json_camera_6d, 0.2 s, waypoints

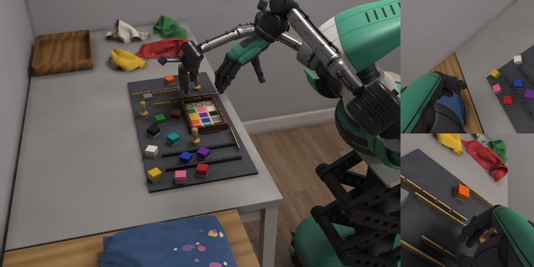R -56 -168 1780, 2 81 58, -19 -57 80, 15, tips 15 32 124, 24 61 126, 6 62 125, -10 40 66, -21 39 60. L 106 -135 1252, 4 82 56, 97 -17 17, 96, tips 15 12 123, 21 -106 124, 4 -106 125, -13 -107 122, -28 -104 102. Base. Camera 1721, -4 -82 -56
{"right": {"position": [-0.056, -0.168, 1.780], "rotation": [-0.982, 0.129, -0.141, -0.189, -0.568, 0.801], "gripper": 0.015, "thumb": [0.015, 0.032, 0.124], "index": [0.024, 0.061, 0.126], "middle": [0.006, 0.062, 0.125], "ring": [-0.010, 0.040, 0.066], "little": [-0.021, 0.039, 0.060]}, "left": {"position": [0.106, -0.135, 1.252], "rotation": [-0.237, -0.541, 0.807, 0.971, -0.166, 0.173], "gripper": 0.096, "thumb": [0.015, 0.012, 0.123], "index": [0.021, -0.106, 0.124], "middle": [0.004, -0.106, 0.125], "ring": [-0.013, -0.107, 0.122], "little": [-0.028, -0.104, 0.102]}, "base": [0.000, 0.000, 0.000]}

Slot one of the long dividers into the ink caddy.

{"right": {"position": [-0.049, -0.181, 1.770], "rotation": [-0.983, 0.124, -0.134, -0.181, -0.569, 0.802], "gripper": 0.009, "thumb": [0.015, 0.036, 0.123], "index": [0.024, 0.058, 0.125], "middle": [0.007, 0.060, 0.124], "ring": [-0.010, 0.040, 0.065], "little": [-0.021, 0.039, 0.060]}, "left": {"position": [0.106, -0.135, 1.252], "rotation": [-0.237, -0.541, 0.807, 0.971, -0.166, 0.173], "gripper": 0.096, "thumb": [0.015, 0.012, 0.123], "index": [0.021, -0.106, 0.124], "middle": [0.004, -0.106, 0.125], "ring": [-0.013, -0.107, 0.122], "little": [-0.028, -0.104, 0.102]}, "base": [0.000, 0.000, 0.000]}
